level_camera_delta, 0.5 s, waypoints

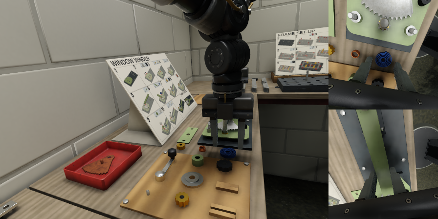R 214 193 627, 0 100 0, 91 0 -42, 29. L 136 230 419, 0 100 0, 91 0 -42, 49. Base. Camera 1126, -3 29 96, 99 11 0

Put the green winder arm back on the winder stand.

R500509500500500500471 L500500500500500500500 B500500500
